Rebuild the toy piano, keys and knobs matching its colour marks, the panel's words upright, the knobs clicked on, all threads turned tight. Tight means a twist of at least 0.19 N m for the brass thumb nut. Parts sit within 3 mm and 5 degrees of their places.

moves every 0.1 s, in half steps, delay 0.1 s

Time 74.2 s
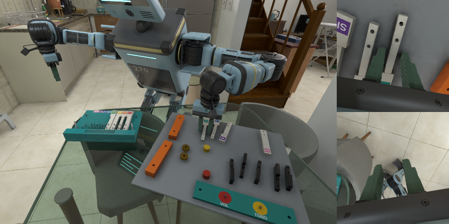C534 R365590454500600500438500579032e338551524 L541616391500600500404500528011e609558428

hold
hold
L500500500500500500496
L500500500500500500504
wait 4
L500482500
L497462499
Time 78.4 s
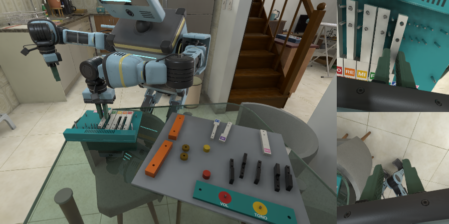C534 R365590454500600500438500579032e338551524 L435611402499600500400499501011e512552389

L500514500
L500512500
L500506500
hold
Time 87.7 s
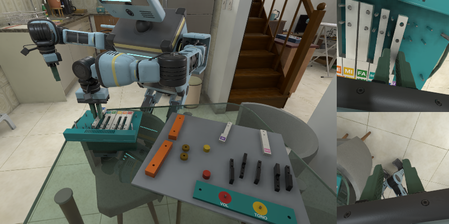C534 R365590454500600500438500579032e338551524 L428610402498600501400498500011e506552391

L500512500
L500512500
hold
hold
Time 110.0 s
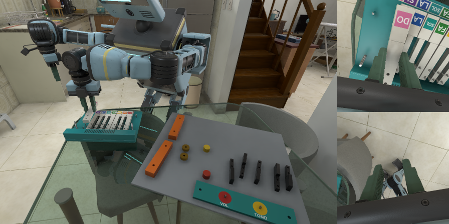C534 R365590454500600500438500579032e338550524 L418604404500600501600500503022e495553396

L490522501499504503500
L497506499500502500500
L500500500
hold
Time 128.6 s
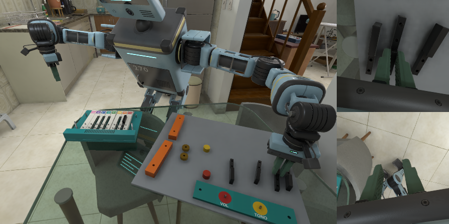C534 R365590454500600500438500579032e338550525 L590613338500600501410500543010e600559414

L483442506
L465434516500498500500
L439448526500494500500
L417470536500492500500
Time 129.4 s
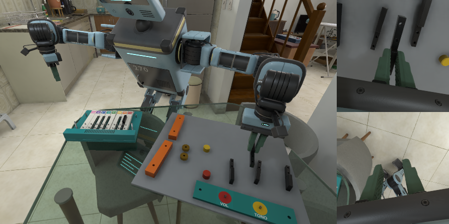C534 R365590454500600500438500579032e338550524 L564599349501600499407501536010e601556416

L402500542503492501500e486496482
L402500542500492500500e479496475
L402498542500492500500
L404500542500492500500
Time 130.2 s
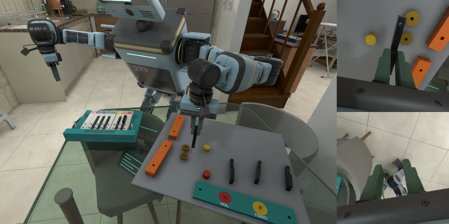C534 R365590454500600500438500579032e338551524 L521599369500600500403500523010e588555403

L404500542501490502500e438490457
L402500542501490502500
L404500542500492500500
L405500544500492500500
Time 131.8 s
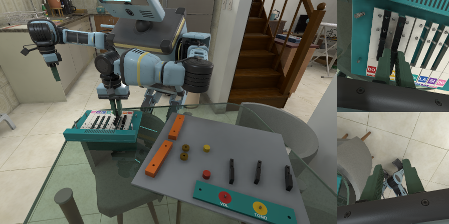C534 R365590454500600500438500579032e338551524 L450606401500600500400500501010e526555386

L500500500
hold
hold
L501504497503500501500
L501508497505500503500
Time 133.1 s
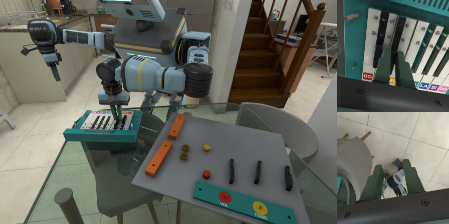C534 R365590454500600500438500579032e338551524 L450610401498600502400498501010e527558385

L500504500498500501500
L500508500496500501500
L501512502
L501512502
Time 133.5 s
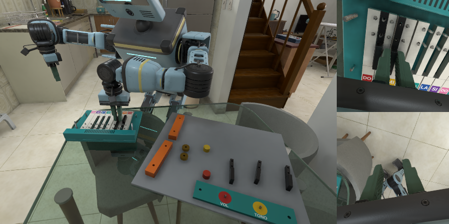C534 R365590454500600500438500579032e338551524 L450612401498600500400498501010e527558385

hold
hold
hold
L499500498497500499504
hold
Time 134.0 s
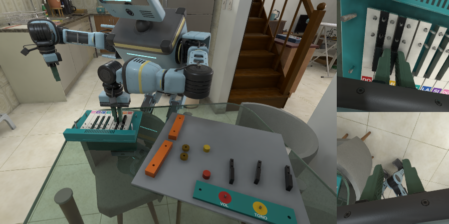C534 R365590454500600500438500579032e338551524 L450613401498600500400498501010e527559385

L500490500500500500500
L500472500
L516460493500502500500
L544458479500506500500
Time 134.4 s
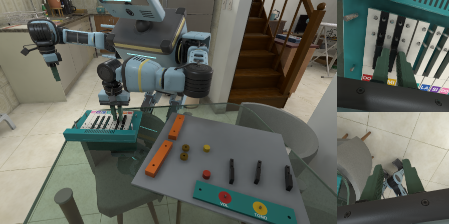C534 R365590454500600500438500579032e338551524 L450609401498600500400498501014e528556385

L571468466500508500512
L587482457502510499500
L594494452502512499500e599494508
L596498454500512500500
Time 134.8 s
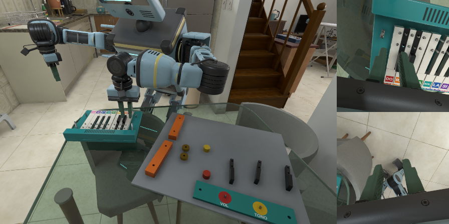C534 R365590454500600500438500579032e338551524 L469603391498600500400498509026e547554386

L598500453499510498500
L598500453499510498500
L598500453500512500500
L596500452500512500500
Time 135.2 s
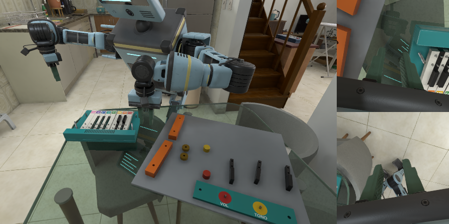C534 R365590454500600500438500579032e338551524 L488603382498600500401499516026e568555391

L596500452501512497500e575498536
L596500452501512497500
L596500452500510500500
L598502453500510500500
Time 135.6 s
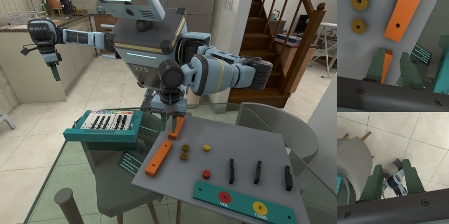C534 R365590454500600500438500579032e338551524 L511603370499600500403499526026e583556399

L596500454499512498500
L596500452499512498500
L596500452500512500500
L596500452500512500500
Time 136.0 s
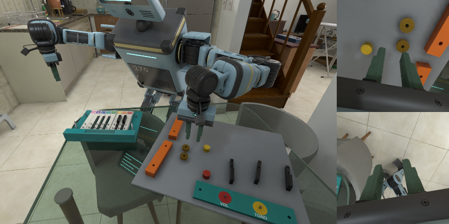C534 R365590454500600500438500579032e338551524 L530603360499600500406499533026e593557407

L596500454499512498500
L596500454499510498500e522494522
L596500452500510500500e516490518
L594502452498512501500e510498511
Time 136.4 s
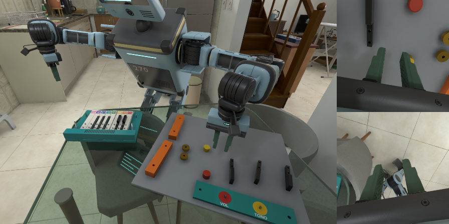C534 R365590454500600500438500579032e338551524 L554603348499600501409499542026e598556412

L589506456499512498500
L582512461499510498500
L563518469500508500500
L542524480
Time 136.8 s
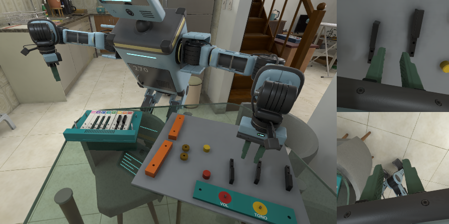C534 R365590454500600500438500579032e338551524 L570605340500600501412499548026e598557412

L522522489497502499500
hold
L502502499
hold
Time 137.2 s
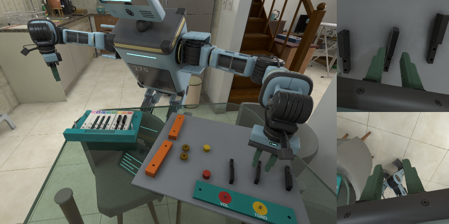C534 R365590454500600500438500579032e338551524 L574608338500600500413500550026e598557412

hold
L502514499
L502528499
L502530499
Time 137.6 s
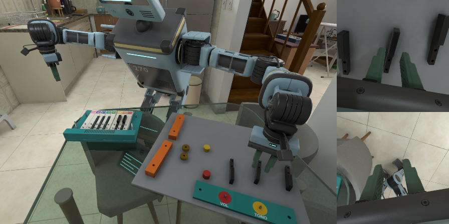C534 R365590454500600500438500579032e338551524 L575612338500600500413500550026e598558412

L502526499
L500516500
hold
hold
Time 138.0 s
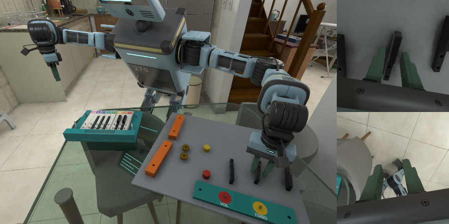C534 R365590454500600500438500579032e338551524 L575615338500600500413500550026e598559412

L500500500500500500482
hold
hold
hold
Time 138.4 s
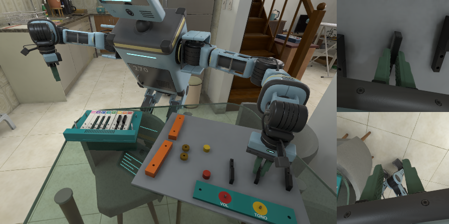C534 R365590454500600500438500579032e338551524 L575615338500600500413500550010e598559412

hold
L500500500500500500497
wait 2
L499482498
L498460501500502500500
L487438506500508500500
L473430513502516499500
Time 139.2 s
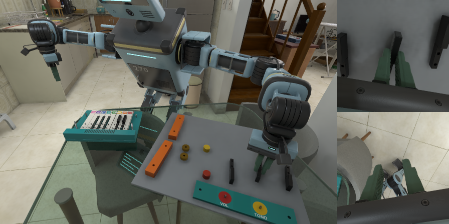C534 R365590454500600500438500579032e338551524 L574607338500600500415500552010e598558412

L452446520502526499500
L437470527500532500500
L432488531500536500500e499492498
L432496531501536502500
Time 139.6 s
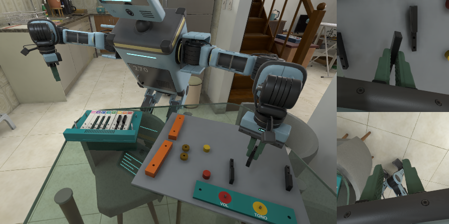C534 R365590454500600500438500579032e338551524 L563599343500600500426501567010e597556412

L432500531501538502500
L432502531502538499500
L432500529502536499500
L432500529501536502500
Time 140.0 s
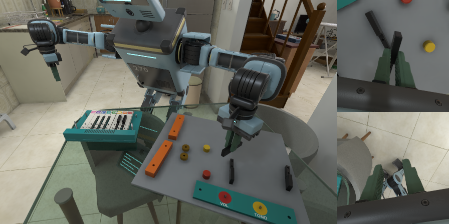C534 R365590454500600500438500579032e338551524 L546599351501600500451500587010e595556409

L432500531501536502500
L432500531500538500500
L432500531500538500500e482492483
L432500531501536502500
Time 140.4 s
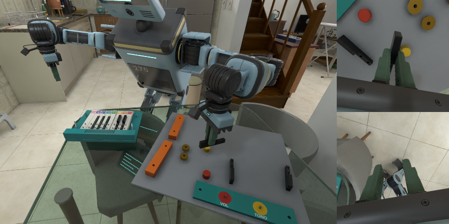C534 R365590454500600500438500579032e338551524 L533599357501600500474500597010e591555406

L432498531501536502500
L434500530500536500500
L432500531500536500500
L432500531501536502500
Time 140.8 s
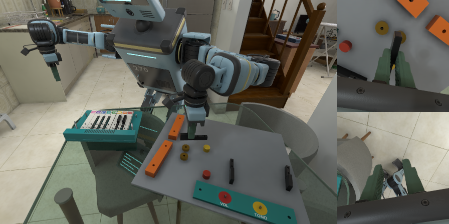C534 R365590454500600500438500579032e338551524 L517599365500600500505500600010e585555400

L432500531503538501500
L432500531502538499500
L432500529500536500500e456492474
L432500529501536502500
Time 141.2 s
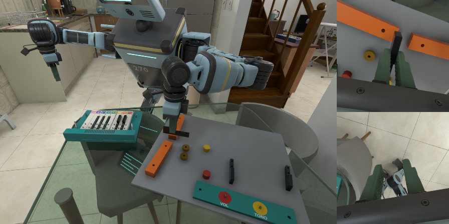C534 R365590454500600500438500579032e338551524 L502599372500600500533500594010e575554394

L432500531501536502500
L434500530500536500500
L434500530500538500500
L432500531500538500500
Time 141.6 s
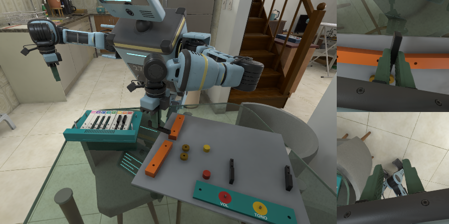C534 R365590454500600500438500579032e338551524 L487599379500600500559500581010e563554389

L432500531500536500500
L432500531501536502500e441490486
L432500529501536502500e439490488
L433498528498536501500
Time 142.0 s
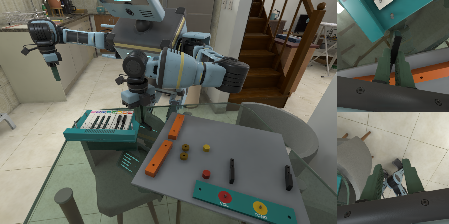C534 R365590454500600500438500579032e338551524 L474599385500600500577500564010e549553386

L432500531500536500500
L432500531500536500500
L432500531501538502500
L434500530501538502500
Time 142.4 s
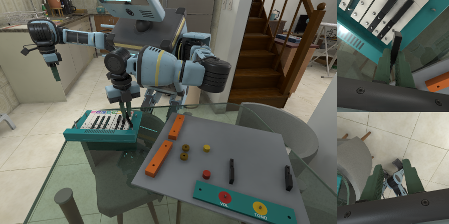C534 R365590454500600500438500579032e338551524 L459599392500600500592500540010e533553385

L434502530500536500500
L436506529500534500500
L439512526500532500500
L447520524499528503500
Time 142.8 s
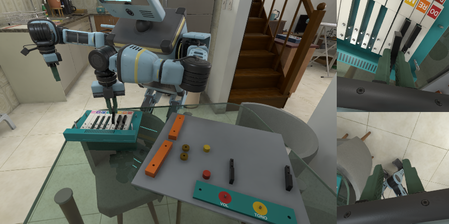C534 R365590454500600500438500579032e338551524 L445600398500600500599500514010e519554387

L463528516499520503500
L482532508500512500500
L493522504
hold
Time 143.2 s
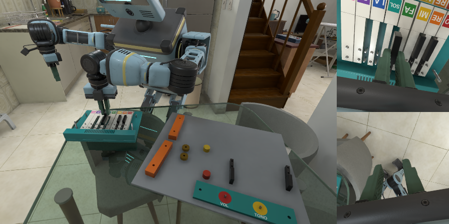C534 R365590454500600500438500579032e338551524 L438606402500600500600500500010e514557388

hold
hold
L501504497501500497500
L501508497504500494500
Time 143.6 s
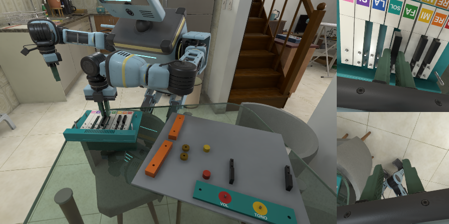C534 R365590454500600500438500579032e338551524 L438606401501600501600499501010e513557388

L500512500
L500512500
L500514500
L500516500
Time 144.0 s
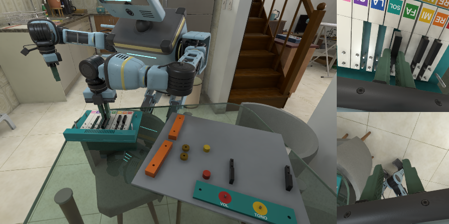C534 R365590454500600500438500579032e338551524 L438609401502600502600498501010e513558388

L500512500
hold
hold
L500504500498500501500
L500508500496500499500
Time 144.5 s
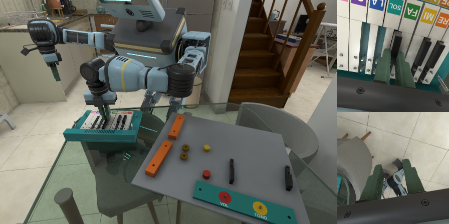C534 R365590454500600500438500579032e338551524 L438610401502600502600498501010e513559388

L500512500496500499500
L498510501
L500506500
L500502500
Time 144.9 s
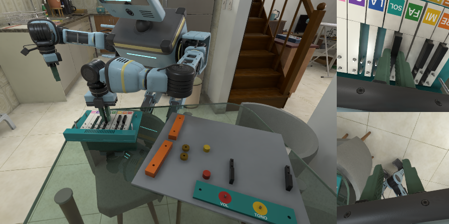C534 R365590454500600500438500579032e338551524 L438613401502600499600498501010e512560388

hold
hold
L500500500500500500504
hold
L500490500
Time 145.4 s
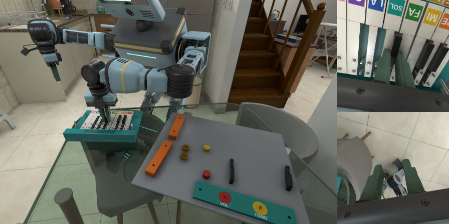C534 R365590454500600500438500579032e338551524 L438613401502600499600498501014e512560388

L500472500
L513460496500494500500e511472496
L535458486500484500500
L556466478500474500512
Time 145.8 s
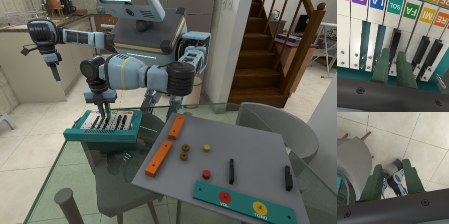C534 R365590454500600500438500579032e338551524 L440607401503600499600497504014e516555387

L568480471500466500500
L575494467498464501500
L577498466498464501500
L578500468500464500500
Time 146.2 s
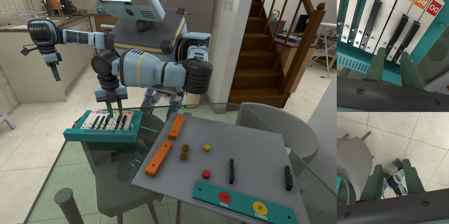C534 R365590454500600500438500579032e338551524 L455603394502600499596498529026e533555385

L576500469500462500500
L576500469500462500500
L576500469500464500500e579498510
L578502468500464500500e578498514
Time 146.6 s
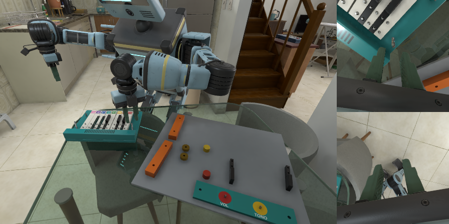C534 R365590454500600500438500579032e338551524 L472603387502600500584499555026e550555386

L575500467500464500500e575500518
L575500467500464500500e568500520
L576500469499462498500e566502523
L578500468499462498500e568502526
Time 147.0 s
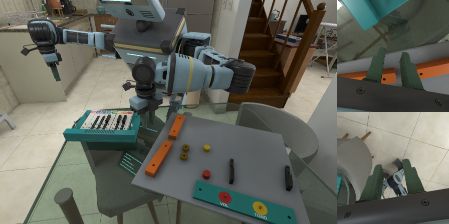C534 R365590454500600500438500579032e338551524 L491603378501600500562499578026e566555390

L578500468498464501500e564500529
L576500469498464501500e563500532
L576500469500464500500e557500532
L575500467500464500500
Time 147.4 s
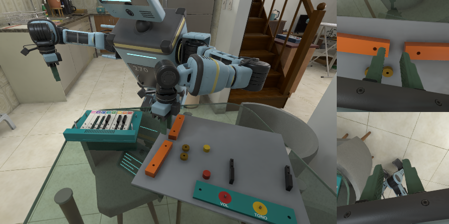C534 R365590454500600500438500579032e338551524 L508603371501600500538500592026e580556397

L575500467500464500500
L576500469499464498500
L578500468499462498500
L576500469500462500500
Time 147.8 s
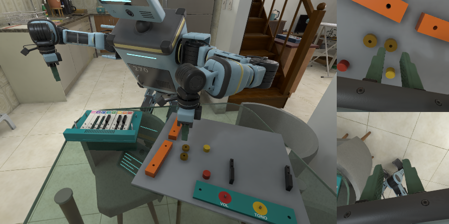C534 R365590454500600500438500579032e338551524 L522603365501600500515500599026e589556404

L576500469500464500500
L577500466500464500500
L577500466498464501500
L576500469497464499500e522492522
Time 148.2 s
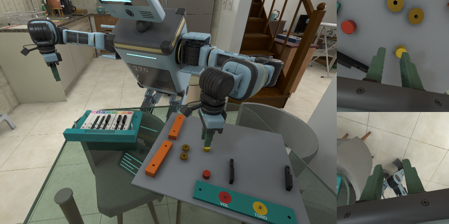C534 R365590454500600500438500579032e338551524 L539603357500600500486500599026e596557410

L576500469499462498500
L575500467500462500500
L578502468500464500500
L576500469500464500500
